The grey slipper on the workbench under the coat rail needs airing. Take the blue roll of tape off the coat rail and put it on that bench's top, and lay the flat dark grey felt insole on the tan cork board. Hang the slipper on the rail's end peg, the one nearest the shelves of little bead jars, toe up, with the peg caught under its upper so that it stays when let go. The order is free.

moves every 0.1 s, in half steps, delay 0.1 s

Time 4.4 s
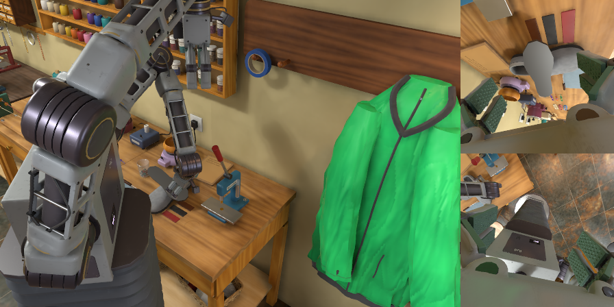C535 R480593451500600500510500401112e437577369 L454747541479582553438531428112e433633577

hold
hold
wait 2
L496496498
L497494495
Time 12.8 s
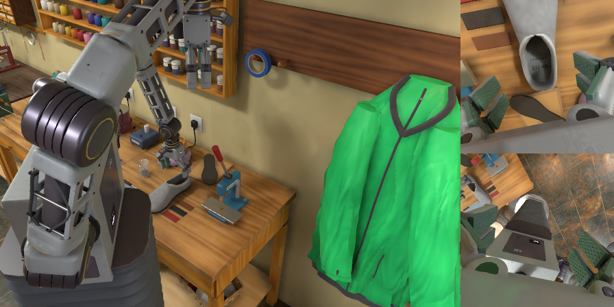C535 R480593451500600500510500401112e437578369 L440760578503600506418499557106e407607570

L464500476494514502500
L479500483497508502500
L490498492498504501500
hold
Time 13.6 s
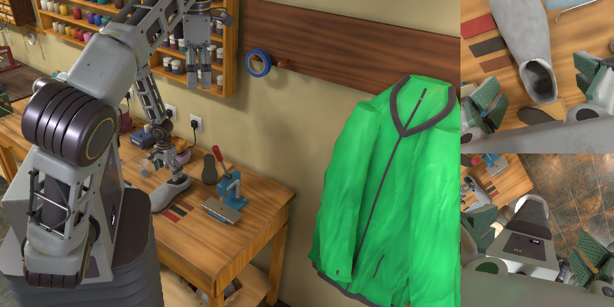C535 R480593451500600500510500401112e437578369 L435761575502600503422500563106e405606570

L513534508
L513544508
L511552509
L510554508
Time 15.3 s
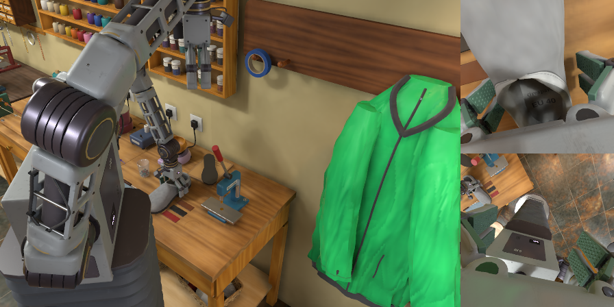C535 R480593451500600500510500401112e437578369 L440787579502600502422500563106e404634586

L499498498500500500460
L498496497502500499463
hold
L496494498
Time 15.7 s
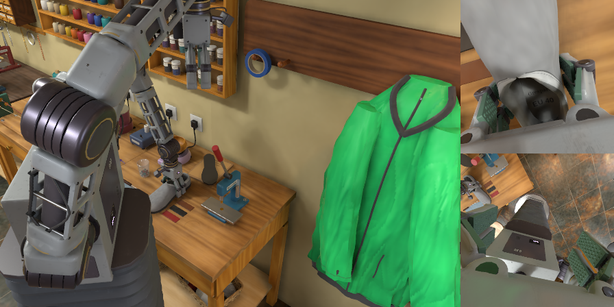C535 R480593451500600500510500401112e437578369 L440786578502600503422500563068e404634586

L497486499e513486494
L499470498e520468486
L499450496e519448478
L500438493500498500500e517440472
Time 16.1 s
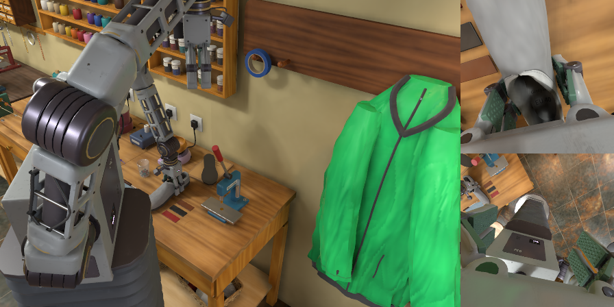C535 R481593451500600500510500401112e437578369 L439781579502600503422500563052e406627583

L501436487498494501500
L501448480498486501500
L504466473498478501500
L504484463496472501496
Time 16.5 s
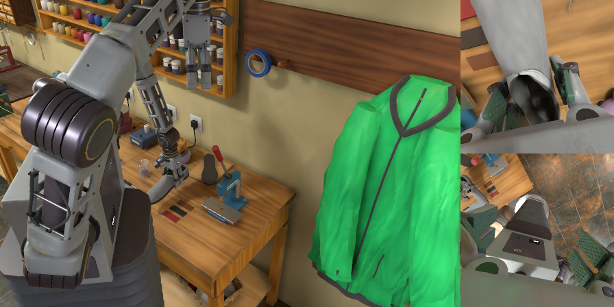C535 R480593450500600500510500401112e437578369 L440771575501600503416500555049e408617577

L508496458496466501500
L509504453497462502500
L511504452497462502500
L511502452496464501500
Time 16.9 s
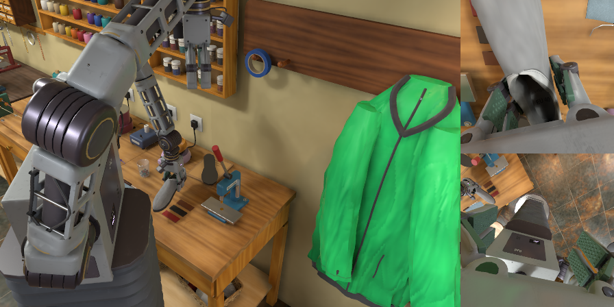C535 R480593451500600500510500401112e437578369 L443771566500600500405500531048e405620580

L509502450496464501500
L509504450496462501500
L511504452497462502500
L513502452498462501500
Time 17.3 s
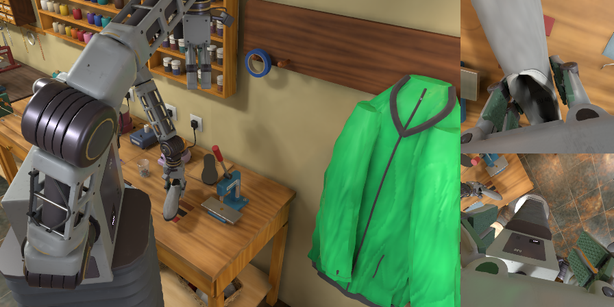C535 R480593451500600500510500401112e437578369 L445773556499600498400499503048e402627583

L517498450498462501500
L518496444500462500500
L521494442500462500500
L525494441500462500500
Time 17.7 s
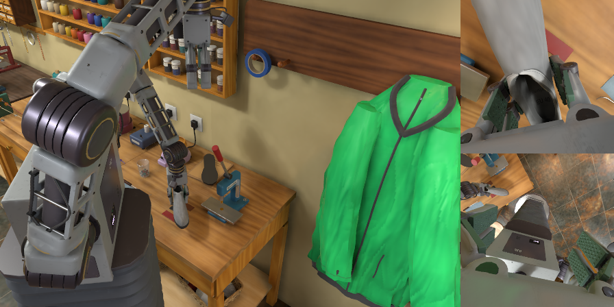C535 R480593451500600500510500401112e437578369 L450773545499600498403498474048e399638587

L525494441500464500500
L525492441503464501500
L525492444503464501500
L523494445503464501500
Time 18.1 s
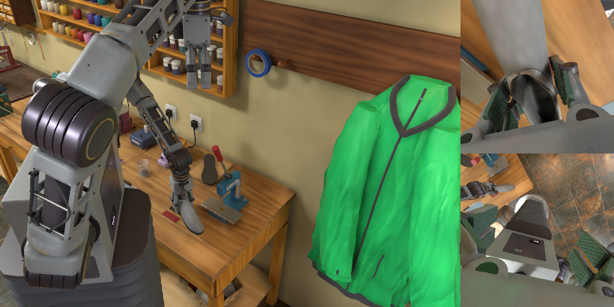C535 R480593451500600500510500401112e437578369 L455772533498600499414498449048e396656590

L523494448502466499500
L523492448502468499500e490616485
L525492444503466501500e504614481
L527494440503464501500e515612473
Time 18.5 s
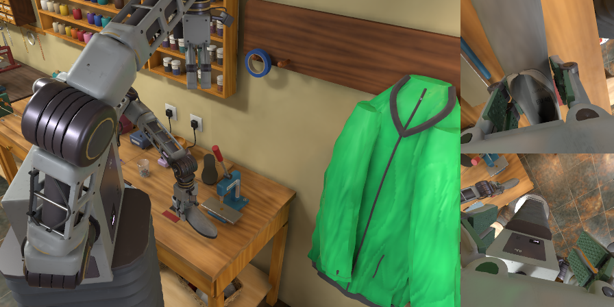C535 R480593451500600500510500401112e437578369 L460771524498600500428499431048e393675589

L523500445500468500500
L518508456500474500500
L512520468502480499500
L507528478502488499500
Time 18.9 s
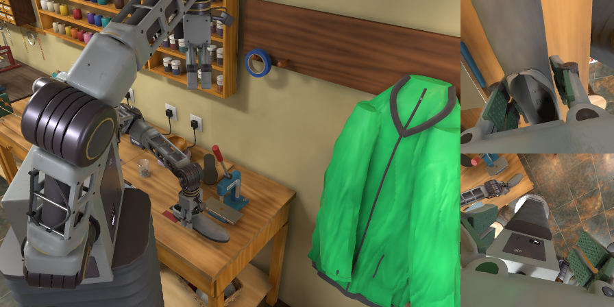C535 R481593451500600500510500401112e437577369 L465773513497600501446500416048e396699582

L502538489500494500500
L499542496
L497540499
L497532499
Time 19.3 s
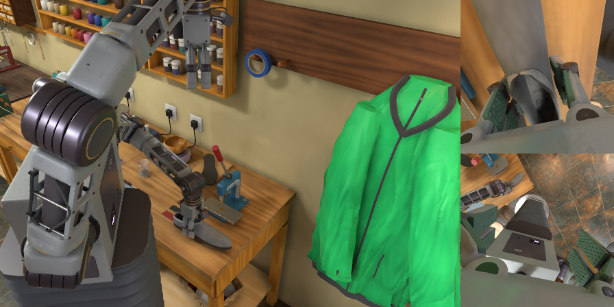C535 R480593451500600500510500401112e437577369 L466783512496600501449499414048e396705579

L499522498
L499514498
hold
hold
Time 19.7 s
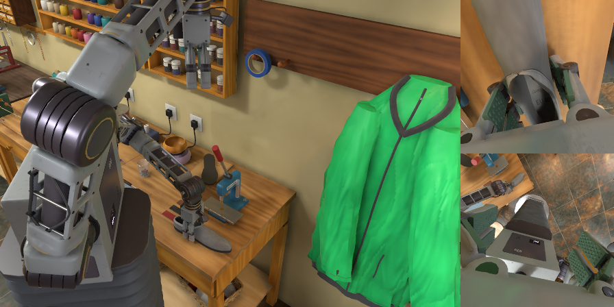C535 R480593451500600500510500401112e437577369 L466786512497600501448499414048e396706578

hold
L499504498501500502540
L499504498501500502540
L499504498501500502540
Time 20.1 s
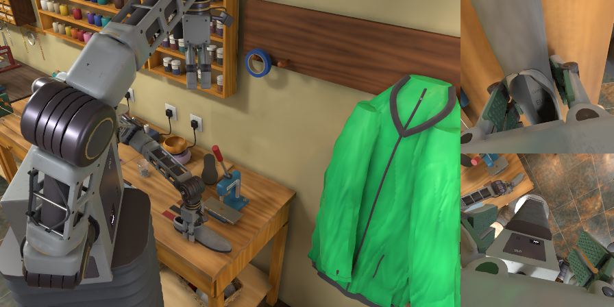C535 R480593451500600500510500401112e437577369 L466786512497600501448499414058e396706578

L499500498502500499539
hold
L496494498500500500500
hold
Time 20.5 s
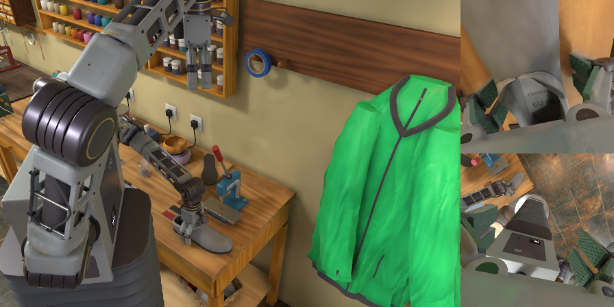C535 R481593451500600500510500401112e437577369 L466787512497600501448500414098e396706578

L499486498
L501474497
L501454497
L501438497
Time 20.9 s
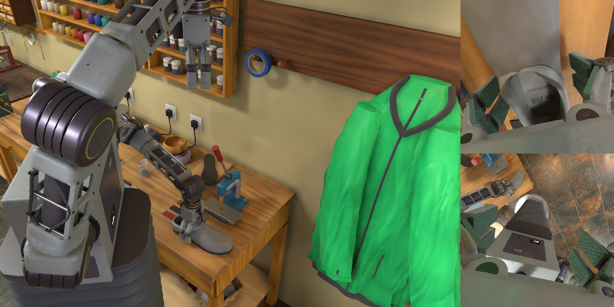C535 R480593451500600500510500401112e437577369 L466782512497600501449500414098e396704579

L501426504503500501500
L499422513506498498500
L496430534514496495500
L494444555519494492500
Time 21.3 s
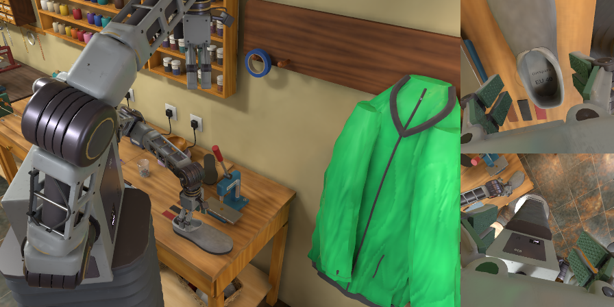C535 R481593451500600500510500401112e437577369 L466768514499600504449503414098e397699582

L494460579525492490500
L490472596531492489500
L491476603534490486500
L492476605534490486500
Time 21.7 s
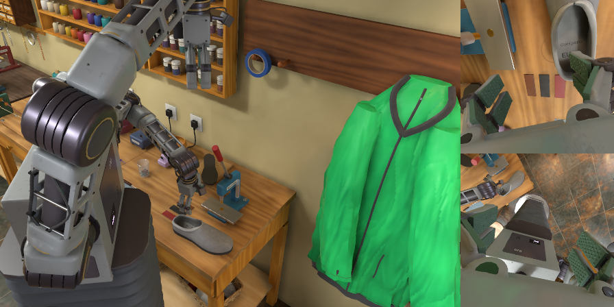C535 R480593451500600500510500401112e437577369 L465760535507596527457527414098e394675589

L490476606536490485500
L488476607537490487500
L490476606535490488500
L490474606534490486500
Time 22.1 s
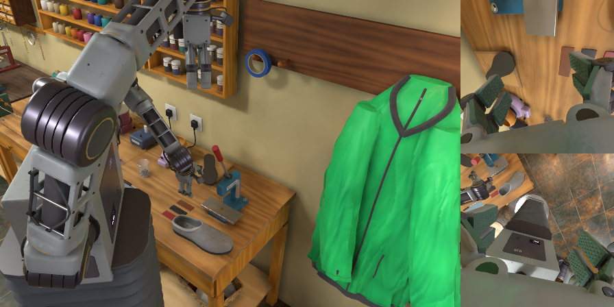C535 R480593451500600500510500401112e437577369 L464756559513585551467553422098e395655590

L490474606536490485500
L491472601536490485500
L499464588533492485500
L509452569528494484500
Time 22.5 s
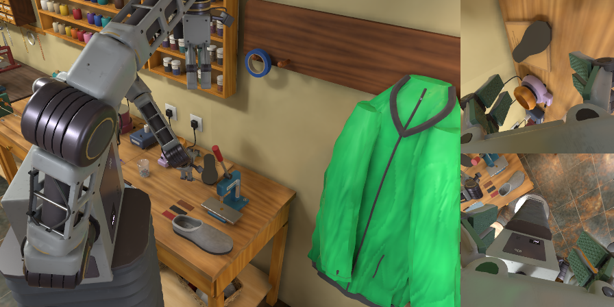C535 R480593451500600500510500401112e437577369 L463751578517570570478572434098e395646589

L522434543523498484500
L534418521519504482500
L544408501516506482500
L550400492514508481500
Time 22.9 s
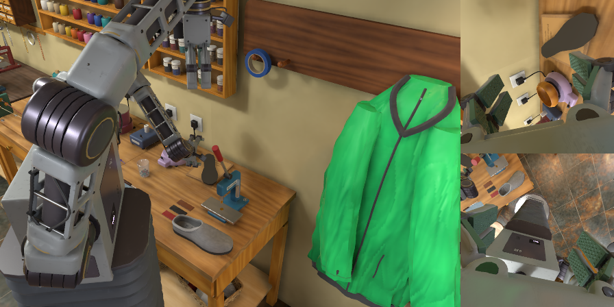C535 R480593451500600500510500401112e437577369 L470734587527554580489584447098e395636587

L553398488512508482500e497464488
L554398490512508482500
L554400490514510481500
L554396490514510481500
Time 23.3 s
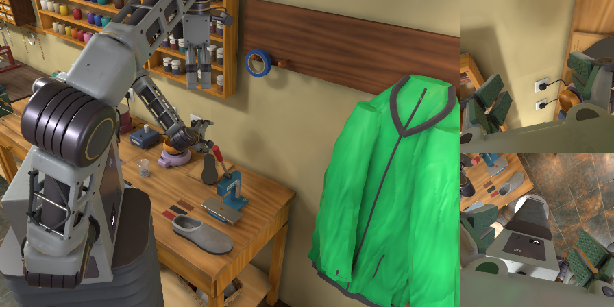C535 R480593451500600500510500401112e437577369 L482713585539542582498589455098e393629584

L553396488514510481500
L551398487514508481500
L551398487514508481500
L551398489512510482500
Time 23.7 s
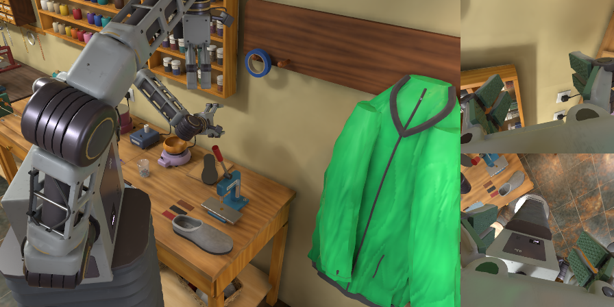C535 R480593451500600500510500401112e437577369 L494692583549528583508593464098e391627583

L553396488514510481500e502496499
L553398488514510481500e509498499
L551398487514510481500
L550398488514510481500
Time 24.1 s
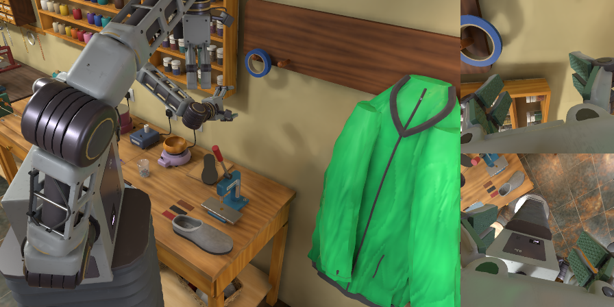C535 R480593451500600500510500401112e437578369 L506670581558514581518594471098e392626583

L545408488510508483500
L538422491510506486500
L526444492508506490500
L514462493504504492500
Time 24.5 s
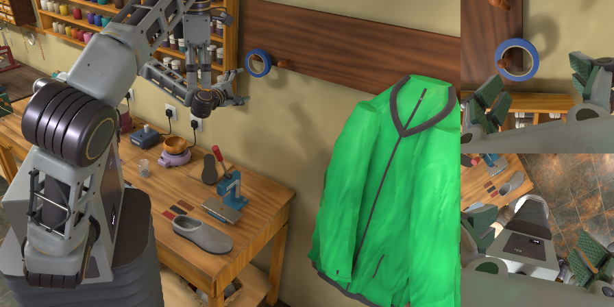C535 R481593451500600500510500401112e437578369 L514655579561503579526594476098e394626583

L505480494504502495500
hold
L498496497
hold
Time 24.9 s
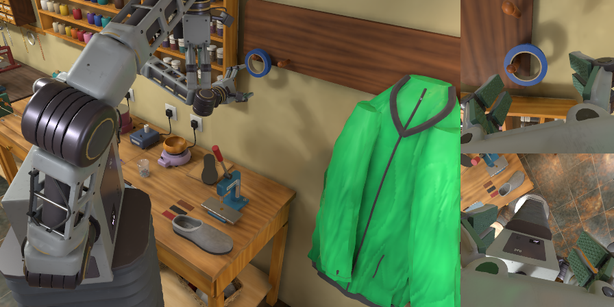C535 R480593451500600500510500401112e437578369 L516652579563500578528593477098e395626583

hold
L496496498
L499496503500500500460
L506498513500500500460e504498499
L516502528500500500460e508492497
L527506542500502500470e514476488
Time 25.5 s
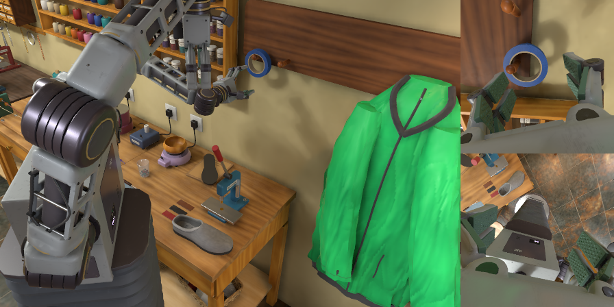C535 R480593451500600500510500401112e437578369 L518652582563500578528593477065e396625582

L534506554e519464482
L538506559500500500500e528464481
L537504555e530472484
L532502546e528480488
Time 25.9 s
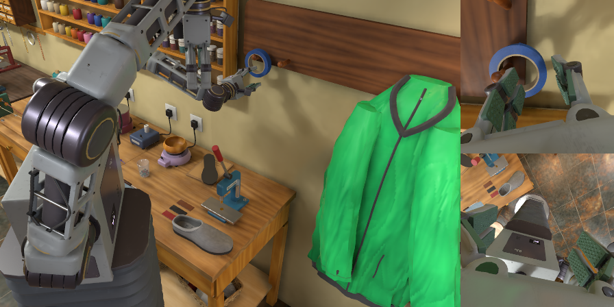C535 R481593451500600500510500401112e437578369 L527655595563500578528593477054e400618579

L524498535e523486491
L517496522e520492494
L512494514e515498497
L507494510e512500499
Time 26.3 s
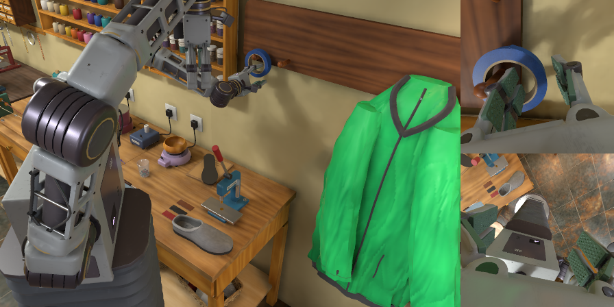C535 R480593451500600500510500401112e437578369 L531655601563500578528593477054e404616577

L503496505
hold
hold
hold
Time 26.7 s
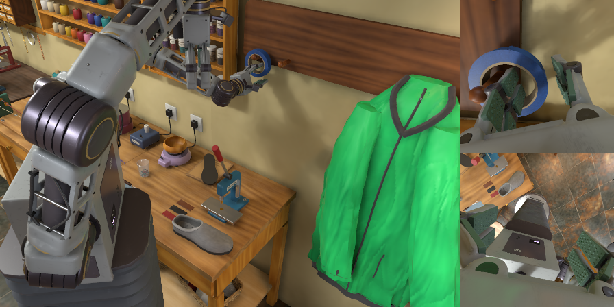C535 R480593451500600500510500401112e437577369 L532655602563500578528593477054e405616577

hold
hold
L495494496
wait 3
L498496497500500500460
L498496497500500500460
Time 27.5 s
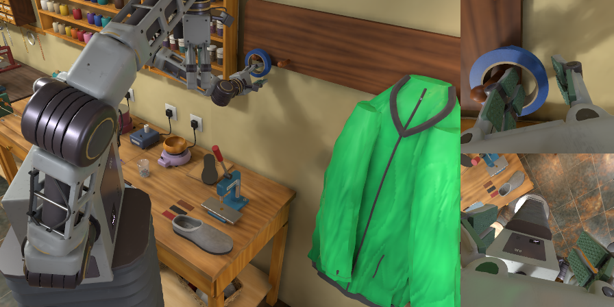C535 R480593451500600500510500401112e437577369 L532655602563500578528593477054e404616577

L496496498500500500460
L496496498500500500460
hold
hold
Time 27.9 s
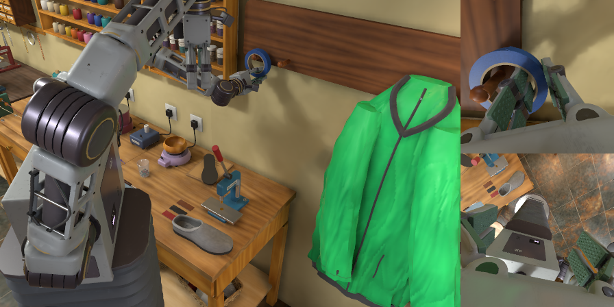C535 R480593451500600500510500401112e437577369 L532655602563500578528593477025e404616577

L498494497
L498490497
L494482495
L492478491
Re512506504 L490480490
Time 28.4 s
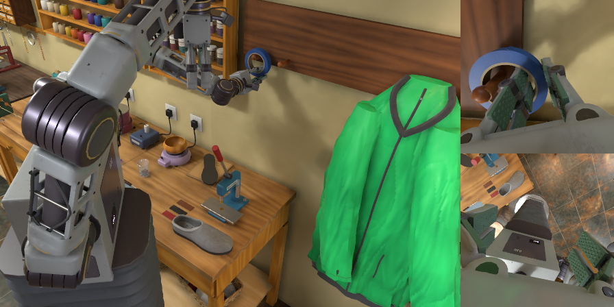C535 R481593451500600500510500401112e437577369 L532654602563501578528593477025e404615577

Re526510499
Re537514497
Re539514497
Re540516499
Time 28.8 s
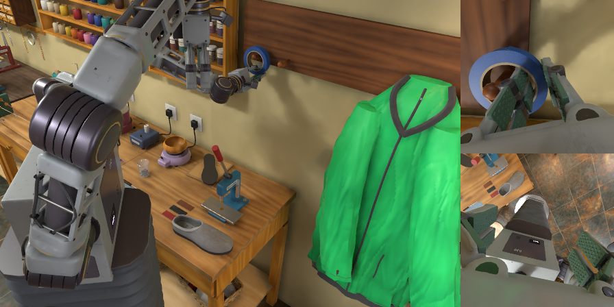C535 R480593451500600500510500401112e442580367 L531652601563501578528593477025e403615577

Re539518500
Re537518501
Re534518504 L495494496
hold
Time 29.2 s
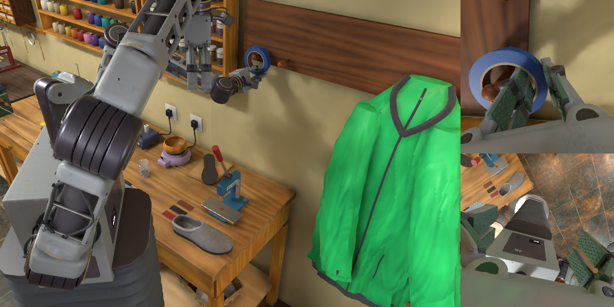C535 R480593451500600500510500401112e450583366 L531652601563501578528593477025e402615577

R497508499e517508503 L486490483
R496518505499502498500e514506503 L474486469
R492540513498506497500e511504502 L462490455
R489560520498508497500e507504503 L453502449498498501500
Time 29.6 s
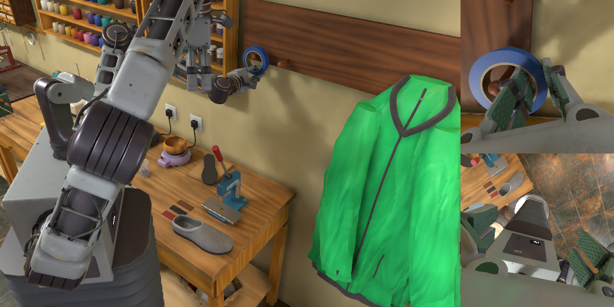C535 R480595452500600500510500400112e451584366 L529651598563501578528593477025e400614576

R488580528496508498500e509506506 L450516454492496503500
R488592535495510496500e511506512 L449534467485494506500
R488600540495510496500e511504519 L448554480476492507500
R487600541495510496500e510504522 L446572491469488511500e482516510
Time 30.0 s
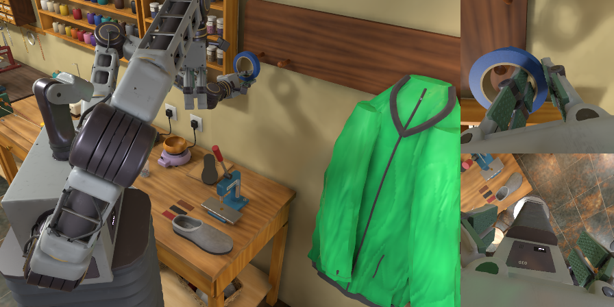C535 R478614459503600496502496400112e453585367 L517656589561509579526592470025e393615577

R485600539495510496500e510504529 L445580494465486512500e482518510
R486598536497512495500e511504534 L445580494465488512500e481520511
R486598536497512495500e510506539 L442582493465488512500e478520510
R486598536498510497500e511506548 L442580493465488512500e480516506
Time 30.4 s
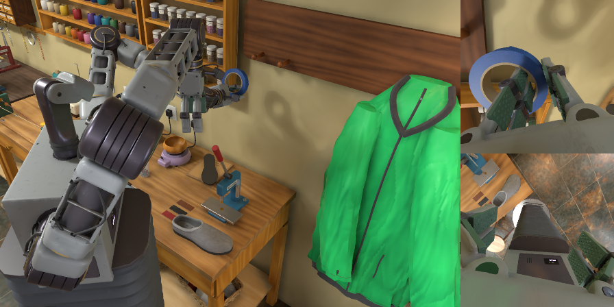C535 R476634468505600492495492400112e454585372 L507672588553531579522585452025e389617578

R484600537495510496500e510510554 L443580495466486514500e481514504
R487598538495510496500e509512559 L445580494466486514500e482510502
R487598538497510495500e508514565 L445582494465488512500e481508501
R487598538497510495500e507516568 L445578494465488512500e480504499
